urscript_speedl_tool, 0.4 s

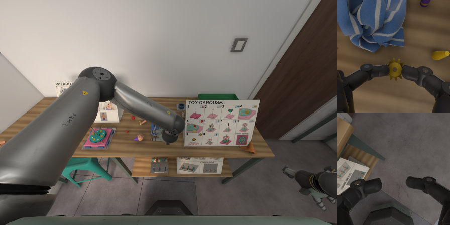R 597 604 134, 37 89 25, 57 0 -82, 32, tips 0 -25 129, 23 103 129, 0 24 131, -23 100 131. L -23 617 398, -12 84 53, 99 7 11, 15, tips 0 20 129, 23 -85 142, 0 -13 131, -23 -86 142. Base. Head 0 46. Camera 679, 0 72 69, 100 0 0

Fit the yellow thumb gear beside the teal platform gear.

speedl(in_tool([0.000, 0.000, 0.000, 0.00, 0.00, 0.00]), a=5) # right
rq_move(190) # right
set_thumb([0.000, 0.000, 0.000]) # right
set_index([0.000, 0.000, 0.000]) # right
set_middle([0.000, 0.000, 0.000]) # right
set_ring([0.000, 0.000, 0.000]) # right
speedl(in_tool([0.026, -0.189, -0.046, 0.12, -0.02, -0.20]), a=5) # left
rq_move(254) # left
set_thumb([0.000, 0.000, 0.000]) # left
set_index([0.000, 0.005, 0.002]) # left
set_middle([0.000, 0.000, 0.000]) # left
set_ring([0.000, 0.011, 0.006]) # left
set_base([0.000, 0.000, 0.000])
set_head([0.00, 0.00])
